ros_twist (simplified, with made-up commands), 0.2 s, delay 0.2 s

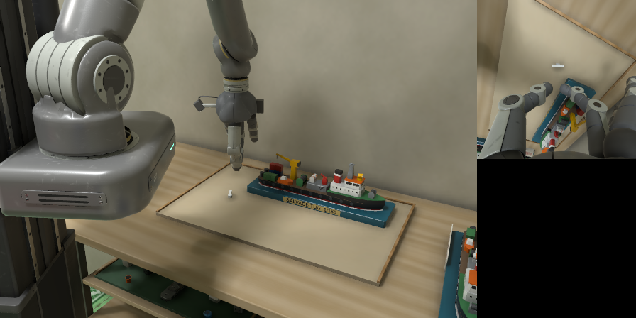R 262 410 119, 3 -1 -100, 6 100 -1, 13, tips 0 -19 176, 30 124 157, 0 16 178, -30 125 157. Base. Camera 332 -660 567, -6 92 -39, 100 7 1

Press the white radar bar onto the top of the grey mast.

twist: {linear: {x: -0.020, y: 0.002, z: -0.065}, angular: {x: 0.01, y: 0.05, z: 0.03}}
gripper: {position: 0.013}
thumb: {thumb_x: 0.000, thumb_y: 0.000, thumb_z: 0.000}
index: {index_x: 0.000, index_y: 0.000, index_z: 0.000}
middle: {middle_x: 0.000, middle_y: 0.000, middle_z: 0.000}
ring: {ring_x: 0.000, ring_y: 0.000, ring_z: 0.000}
cmd_vel: {linear: {x: 0.000, y: 0.000}, angular: {z: 0.00}}
